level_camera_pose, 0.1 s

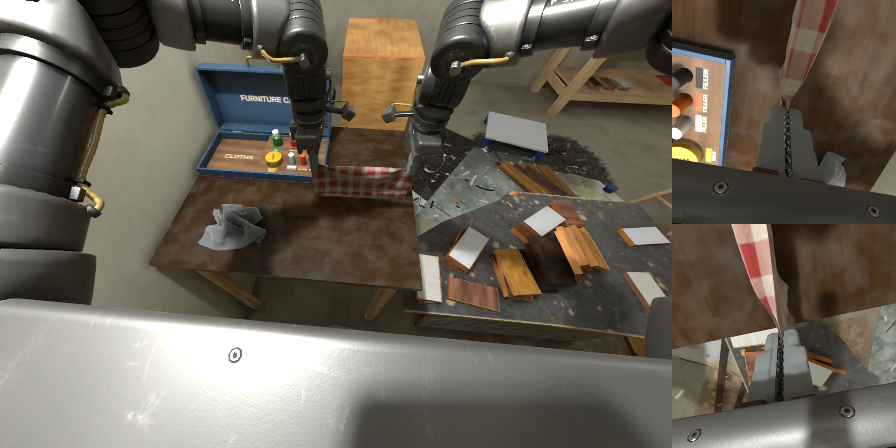R 194 414 425, 0 100 0, 9 0 100, 3. L -56 415 448, 0 100 -1, -10 -1 -99, 2. Head 5 58. Camera 585, 0 85 53, 100 0 0
R548604356500600500509500600003 L486604362500600499490499401002 E500500

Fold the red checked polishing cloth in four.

R548604356500600500509500600005 L486604362500600499490499401000
